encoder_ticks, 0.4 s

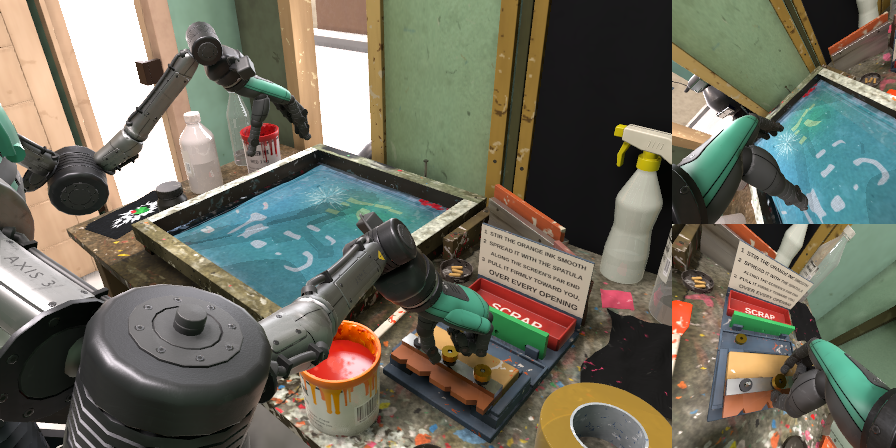R joints 56 69 -72 102 36 -56 72, 522 -352 78, -1 2 -100, 93 -38 -2, 17, tips 15 24 124, 15 70 125, 6 43 73, -10 40 65, -22 40 58. L joints 38 7 -18 107 5 -99 20, 555 125 234, 0 0 -100, -100 0 0, 96, tips 15 12 123, 21 -106 124, 4 -106 125, -13 -107 122, -28 -104 102. Torso joints 259. Base. Camera 118 -705 597, 48 72 -51, 81 -58 -7
2682,2828,1223,3213,2453,1406,2873,17,15,24,124,15,70,125,6,43,73,-10,40,65,-22,40,58,2477,2130,1840,3261,2106,920,2273,96,15,12,123,21,-106,124,4,-106,125,-13,-107,122,-28,-104,102,259,0,0,2048

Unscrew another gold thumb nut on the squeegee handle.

2689,2621,1291,3076,2413,960,3325,17,15,24,124,15,69,125,6,43,75,-10,40,66,-21,39,60,2477,2130,1840,3261,2106,919,2273,96,15,12,123,21,-106,124,4,-106,125,-13,-107,122,-28,-104,102,259,0,0,2048
